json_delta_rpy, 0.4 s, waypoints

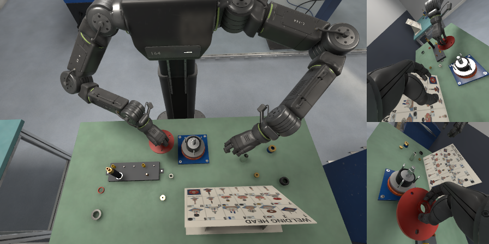R 342 -75 169, 0 0 -100, 60 80 0, 29, tips 12 17 104, 20 59 105, 5 59 105, -9 35 47, -18 35 42. L 426 217 292, 0 0 -100, -25 97 0, 43, tips 13 -12 104, 20 -68 105, 5 -67 105, -9 -34 56, -18 -32 50. Base. Camera 651 36 936, -46 -1 -89, 2 100 -2

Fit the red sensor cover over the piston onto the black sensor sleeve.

{"right": {"position": {"x": -9.4, "y": 125.4, "z": 29.4}, "rotation": {"roll": 0.1, "pitch": 0.0, "yaw": -2.4}, "grip": 0.17, "thumb": {"thumb_x": 3.0, "thumb_y": 18.0, "thumb_z": -5.0}, "index": {"index_x": -1.4, "index_y": -8.9, "index_z": -2.2}, "middle": {"middle_x": 0.0, "middle_y": -6.9, "middle_z": -2.0}, "ring": {"ring_x": -0.2, "ring_y": 0.2, "ring_z": -0.2}, "little": {"little_x": 0.4, "little_y": 0.0, "little_z": -0.1}}, "left": {"position": {"x": -0.2, "y": 0.4, "z": -0.1}, "rotation": {"roll": -0.1, "pitch": 0.0, "yaw": 0.0}, "grip": 0.54, "thumb": {"thumb_x": 0.1, "thumb_y": 0.3, "thumb_z": 0.0}, "middle": {"middle_x": 0.0, "middle_y": 0.2, "middle_z": -0.1}, "ring": {"ring_x": 0.0, "ring_y": 0.1, "ring_z": 0.0}, "little": {"little_x": 0.5, "little_y": 0.0, "little_z": -0.6}}, "base": {"forward": 0.1, "left": -0.2, "turn_left": 0.0}}
